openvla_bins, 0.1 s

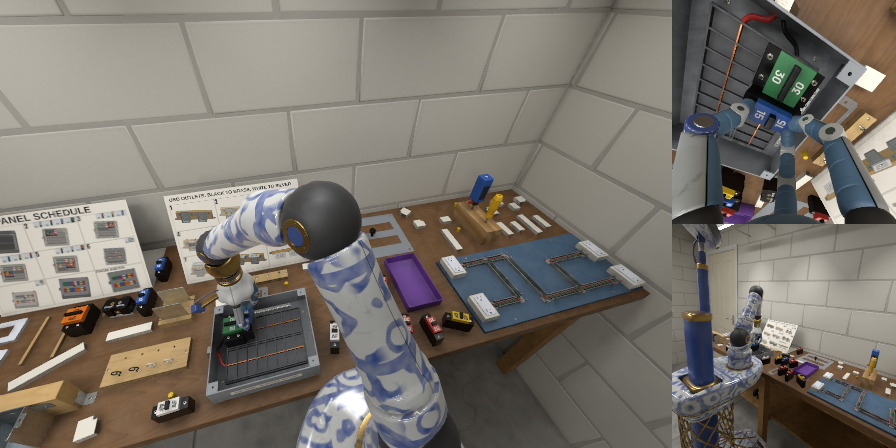R -244 234 704, 2 74 67, -23 -65 73, 29, tips 0 -44 149, 7 9 146, -7 10 147. Base. Camera 1625, 0 -74 -67

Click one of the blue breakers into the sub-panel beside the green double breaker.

128 131 130 128 128 128 26 128 128 128 128 128 128 128 128 128 128 128 128
